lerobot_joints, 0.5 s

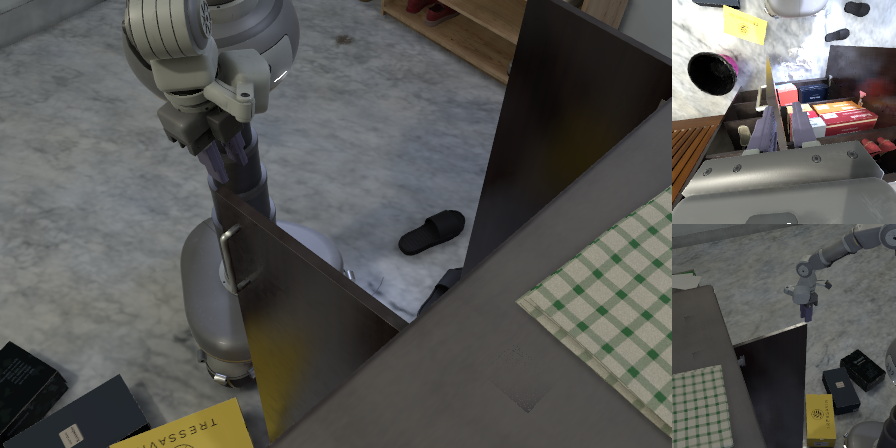R joints 37 31 0 99 10 53 -50, 442 -271 1239, 5 13 -99, -12 99 12, 25. Torso joints 370. Camera 988 -580 1882, -46 42 -78, 68 73 -1
{"j1.pos": 36.6, "j2.pos": 31.2, "j3.pos": -0.3, "j4.pos": 99.0, "j5.pos": 9.8, "j6.pos": 52.6, "j7.pos": -49.5, "grip.pos": 26, "t1.pos": 370.4}

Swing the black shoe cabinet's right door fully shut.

{"j1.pos": 44.1, "j2.pos": 50.8, "j3.pos": 5.9, "j4.pos": 71.3, "j5.pos": 14.9, "j6.pos": 66.4, "j7.pos": -62.6, "grip.pos": 1, "t1.pos": 370.4}
